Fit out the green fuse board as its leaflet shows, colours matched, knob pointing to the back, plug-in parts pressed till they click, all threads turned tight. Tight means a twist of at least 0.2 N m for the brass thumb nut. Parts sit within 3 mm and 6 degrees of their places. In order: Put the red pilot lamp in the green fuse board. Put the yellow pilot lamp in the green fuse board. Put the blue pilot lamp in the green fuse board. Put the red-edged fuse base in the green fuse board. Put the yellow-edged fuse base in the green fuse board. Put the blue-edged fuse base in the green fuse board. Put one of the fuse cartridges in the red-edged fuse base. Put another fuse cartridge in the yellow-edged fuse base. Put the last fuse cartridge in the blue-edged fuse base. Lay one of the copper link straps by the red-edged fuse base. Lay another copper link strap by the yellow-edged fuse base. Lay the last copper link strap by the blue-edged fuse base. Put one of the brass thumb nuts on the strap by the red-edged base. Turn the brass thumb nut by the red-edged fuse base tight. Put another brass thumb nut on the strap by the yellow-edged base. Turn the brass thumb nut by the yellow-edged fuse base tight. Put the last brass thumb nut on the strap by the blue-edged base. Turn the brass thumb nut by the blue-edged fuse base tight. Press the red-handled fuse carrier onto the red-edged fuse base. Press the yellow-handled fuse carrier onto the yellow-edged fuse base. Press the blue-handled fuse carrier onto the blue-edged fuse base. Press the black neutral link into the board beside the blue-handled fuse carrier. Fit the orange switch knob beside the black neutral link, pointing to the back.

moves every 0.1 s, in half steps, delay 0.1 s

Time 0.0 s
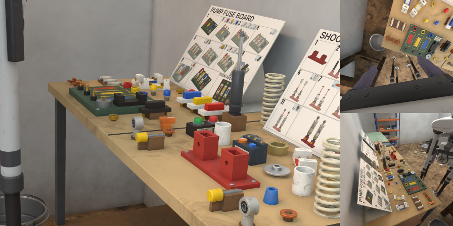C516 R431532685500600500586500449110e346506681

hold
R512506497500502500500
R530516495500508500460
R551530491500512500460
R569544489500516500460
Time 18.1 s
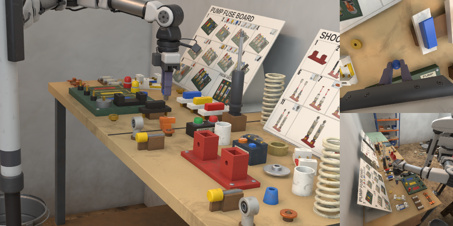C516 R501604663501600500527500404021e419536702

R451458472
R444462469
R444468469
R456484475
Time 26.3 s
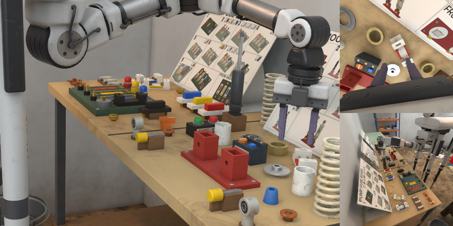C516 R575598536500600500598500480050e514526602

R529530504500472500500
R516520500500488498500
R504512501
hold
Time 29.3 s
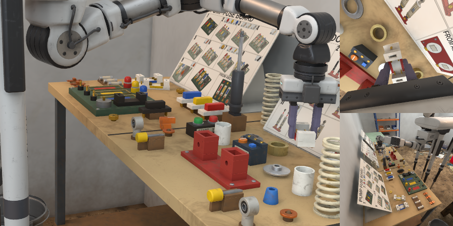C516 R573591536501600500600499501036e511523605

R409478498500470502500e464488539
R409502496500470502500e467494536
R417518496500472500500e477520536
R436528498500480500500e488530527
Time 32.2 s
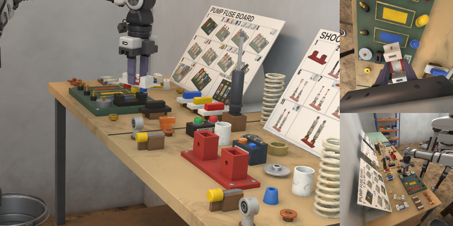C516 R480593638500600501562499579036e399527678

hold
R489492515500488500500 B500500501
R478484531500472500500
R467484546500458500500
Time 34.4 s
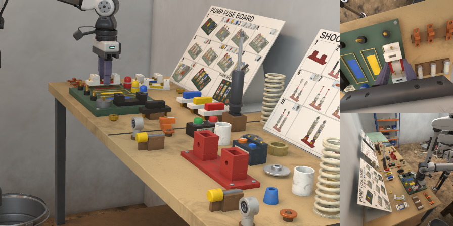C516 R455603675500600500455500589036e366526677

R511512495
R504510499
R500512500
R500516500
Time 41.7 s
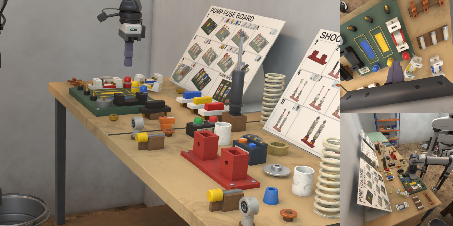C516 R473588674499600500475500597012e384524678

R527510529493526506538
R530516532492530508500
R531520536492532508500
R531522536494534510500
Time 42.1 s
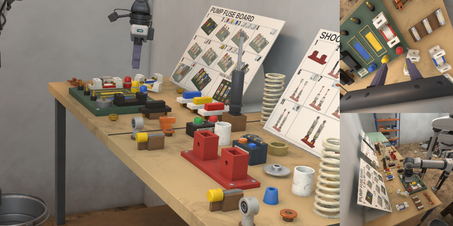C516 R480591681492600494497505600050e393529680

R531522536494532510500
R530522534494530510500
R525524531495528507500
R520524526497520507500
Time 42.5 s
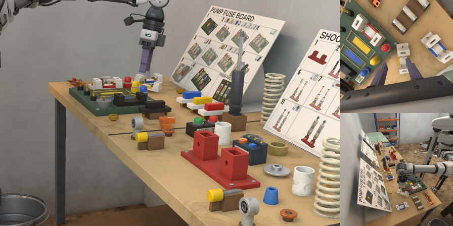C516 R485595688485599492517510598050e403533679

R517522521499514504500
R511516512
R503512503
hold
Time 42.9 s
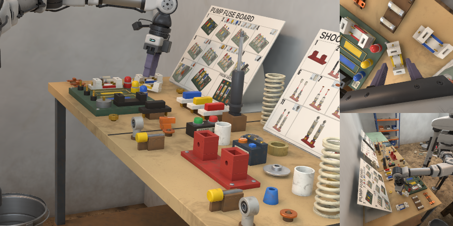C516 R488600692482598493525512596050e410537678

hold
R500500500
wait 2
R498512498
R497524497500502500500
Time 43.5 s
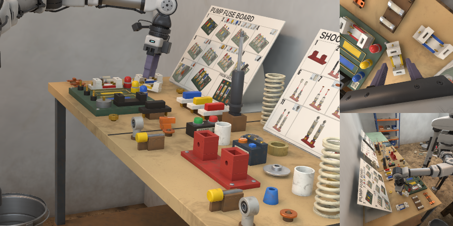C516 R488601691482598493525511596050e409538678

R495534497
R494536499500500500460
R494526499500500500460
R498514498500500500460
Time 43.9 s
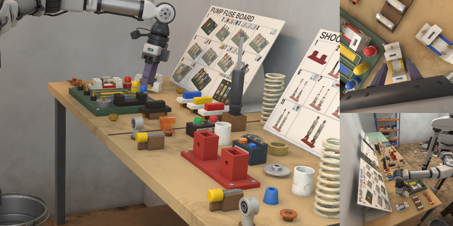C516 R487608691482598493526512596050e409541679

hold
hold
hold
R500500500500500500460
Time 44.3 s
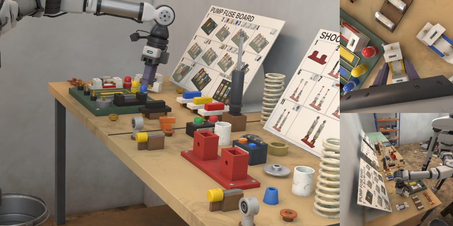C516 R487608691482598493526512596036e409541679

R500500500500500500490
R500500500500500498490
R500500500500500498490
hold
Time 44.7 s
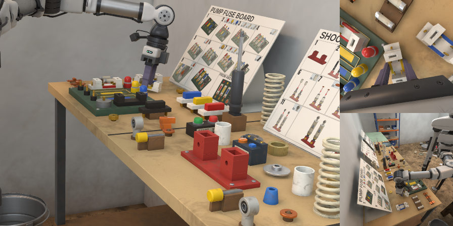C516 R487608691482598493526512596036e408541679

R500500500
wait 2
R500496500
R500492500
R500486500
R500480500
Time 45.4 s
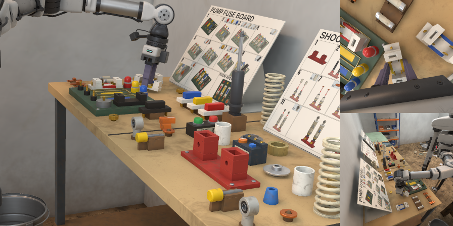C516 R487607691482598493526511596036e408540679

R500474500
R500468500
R497460497502496500500
R492454490502492500500
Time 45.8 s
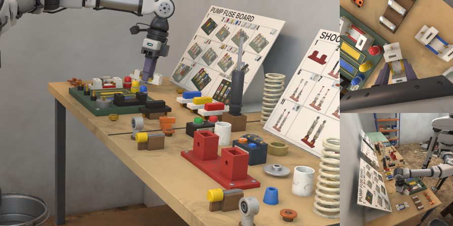C516 R487600690483598493525511596036e407537679

R480454476502484498500
R473458463503476495500
R468466456505470493500
R465476454505468493500
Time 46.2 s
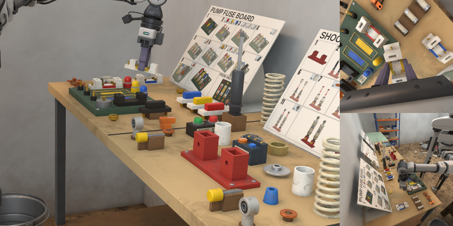C516 R481592683487599494509507599036e398530679

R463486453503468493500
R463492453503466493500
R463498453505466495500
R463502453507468494500
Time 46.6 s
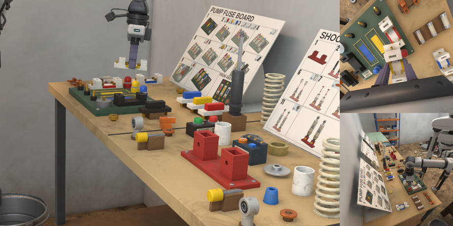C516 R474590674493600494487505599036e389527679

R463508455507468494500
R464518457505468495500
R466530458505470497500
R469540464505476497500
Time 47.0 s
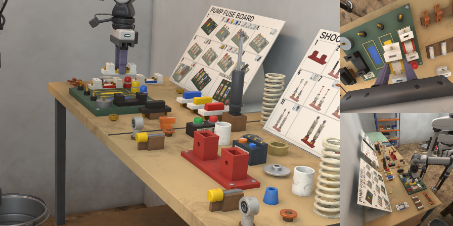C516 R466594664499600499461500592036e377522678

R481544478504486499500
R492542490
R499528496
R500514500
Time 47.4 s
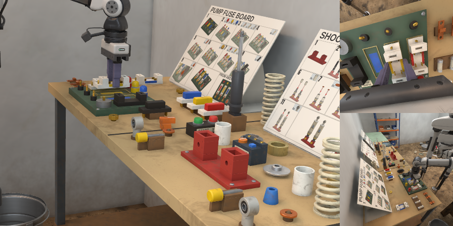C516 R463602660499600500456499590036e376524678

hold
hold
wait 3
R502506500
R502512500
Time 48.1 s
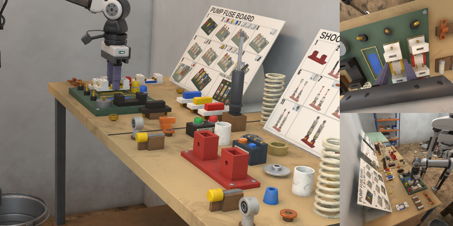C516 R463603661499600501456499590036e377525678

R502512500
R500510500
R500512500
R500516500
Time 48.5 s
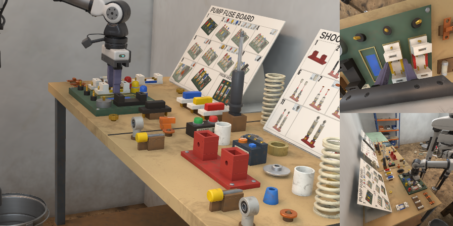C516 R463606660499600501456499590036e377526679

R500520500
R500526500
hold
hold
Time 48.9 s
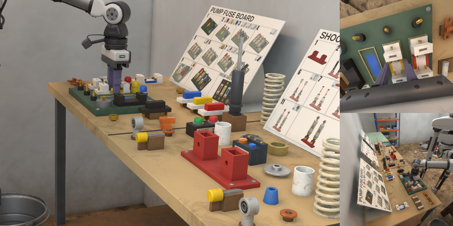C516 R463606660499600501456499590036e378526679

R500514500
R500506500
R500500500
R500496500
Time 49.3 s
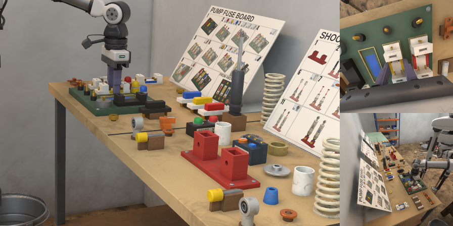C516 R463606660499600501456499590036e377526679

hold
hold
R500496500498500500510
hold
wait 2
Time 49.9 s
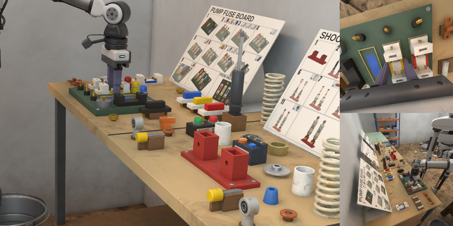C516 R463606660499600500456499590046e377526679

hold
hold
R500490500
R500470500
R505456515500500500504
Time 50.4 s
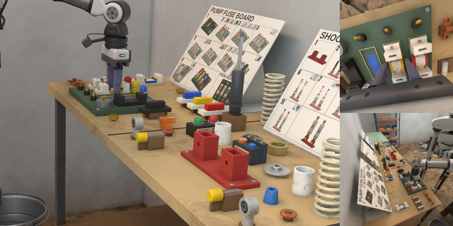C516 R463605660499600500456500590046e377526679

R516454537
R528462561
R534476581
R538488590
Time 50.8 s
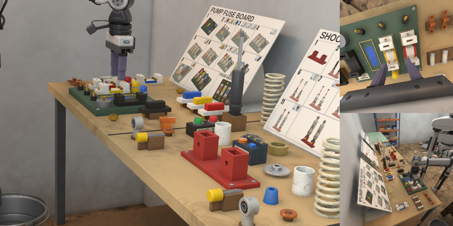C516 R467596668499600500456500590050e378523678

R539496594
R540504596502502498500
R539510594
R541514593
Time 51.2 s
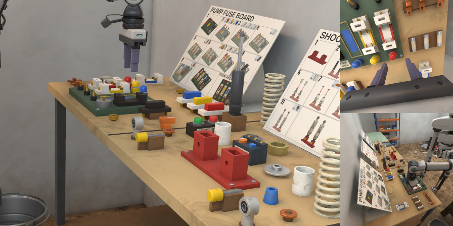C516 R475594688499600499456500590050e385527679

R541518593
R538522590502502500500
R534528581
R526530564
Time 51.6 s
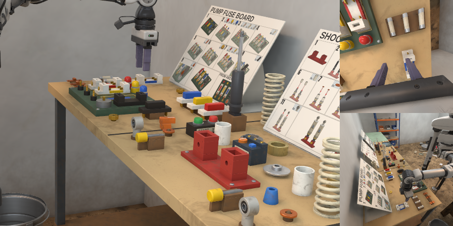C516 R484598710500600499457500591050e401535680

R518532545
R510528526
R506518509
R502508502
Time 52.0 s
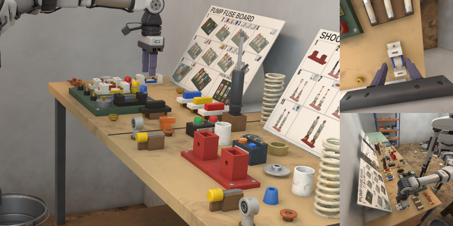C516 R488604718500600500458500591050e406540679

R500504500
hold
hold
hold
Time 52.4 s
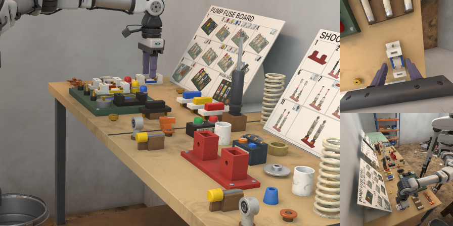C516 R488605718500600500458500591050e406540679

hold
R498512502
R498522502
R498524502
R498518502500500500460
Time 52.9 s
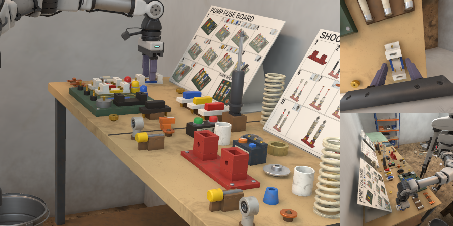C516 R488608719500600500458500591050e406542680

R500512500500500500460
R500508500500500500460
hold
hold
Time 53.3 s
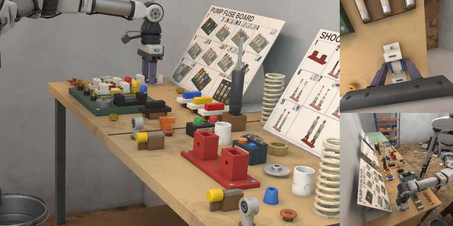C516 R487610719500600500458500591036e406543680

R500500500500500500464
hold
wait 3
R499478494
R497456484
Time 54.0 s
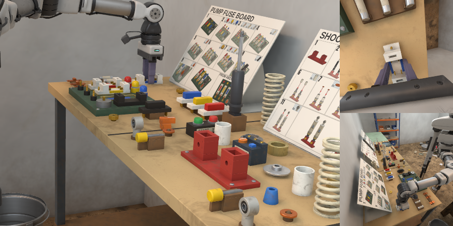C516 R487609718500600500458500591036e405542680

R489440461
R484436436
R478438409
R473446389
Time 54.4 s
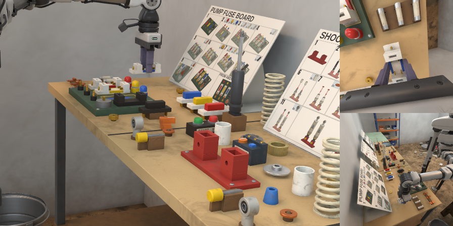C516 R484596705500600501458499591036e397532680

R471458377500498500500
R468470374
R468480372
R467490370e475496499
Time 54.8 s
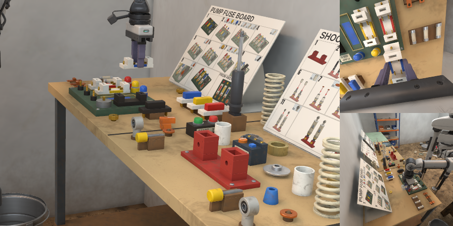C516 R478589679500600501457499590036e387523678

R468502372e483516506
R469516378498498500500e493512504
R475530395
R480544418
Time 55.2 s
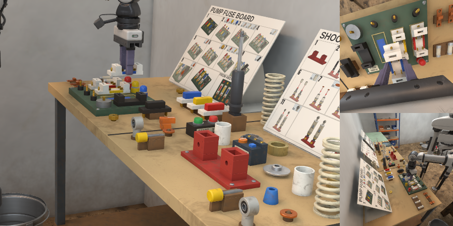C516 R471592653500600501456499590036e384524679

R489550449
R495546477498500500500
R498530492
R500514498
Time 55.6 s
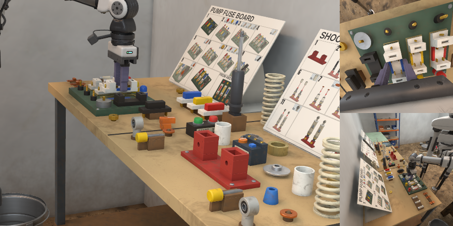C516 R470602647500600500456500590036e386528680

R500506500
hold
hold
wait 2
R502504500
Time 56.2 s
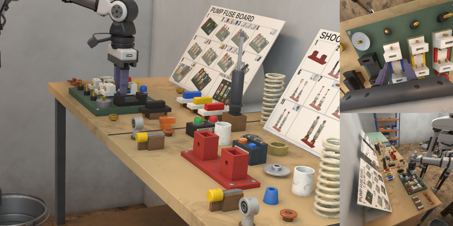C516 R470603647500600500456500590036e386528680

R504512499
R504514499
R502512500
R500512500
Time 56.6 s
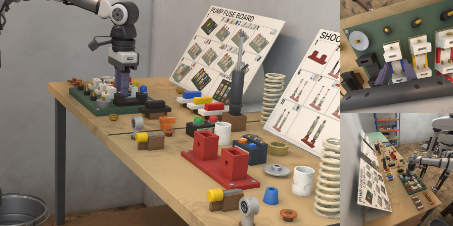C516 R470605646500600500456500590036e388529680

R500516500
R500520500
R500524500
R500524500
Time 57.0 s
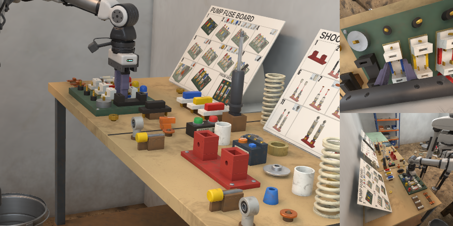C516 R470606646500600500456500590036e388530680

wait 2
R500514500
R500504500
R500498500
R500496500
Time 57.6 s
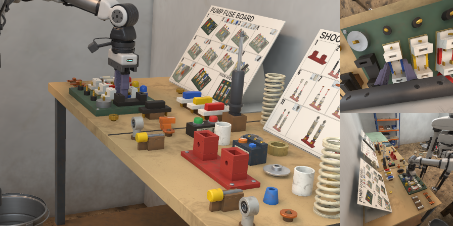C516 R470606646500600500456500590036e388530680

R500494500
hold
hold
R500496500500500500510
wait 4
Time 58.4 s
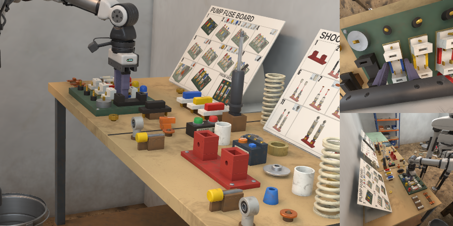C516 R470605646500600500456500590045e387529680

hold
R500490500
R500470500
R497458513
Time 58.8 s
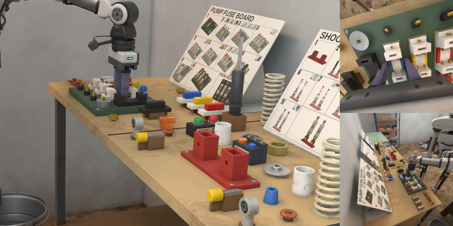C516 R470604646500600500456500590046e387529680

R492460537
R485468563498500500481
R481476582
R478484595
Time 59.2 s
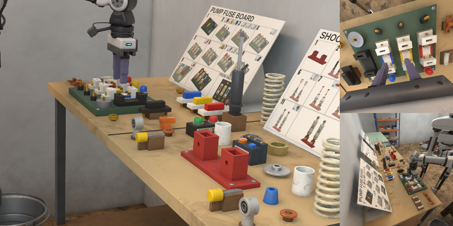C516 R468596656500600500456500590046e382526679

R479492599
R477500599
R476506597
R478510597
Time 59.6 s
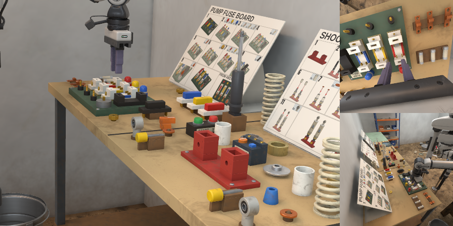C516 R462594680500600499456501590027e372529679

R478514597
R479520593
R480524584
R484526567
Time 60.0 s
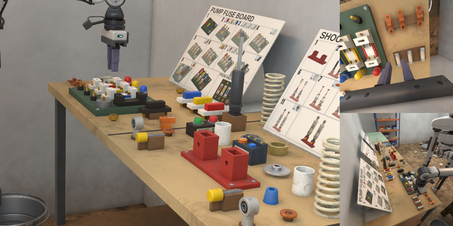C516 R458598700500600499456501590027e370533680

R490528545
R495524526
R498516511502500500500
R500508502
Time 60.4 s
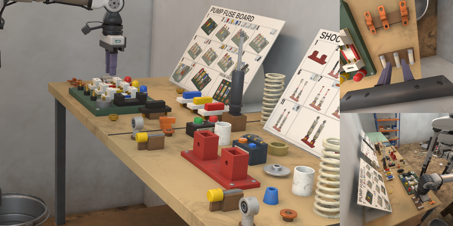C516 R456603707500600500456500590027e370536680

hold
hold
hold
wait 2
R498512502
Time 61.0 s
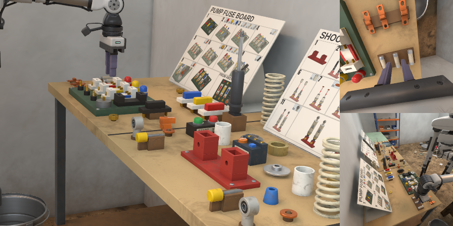C516 R456604707500600500456500590027e370536680

R498524502
R500526500
R500520500500500500474
R500512500
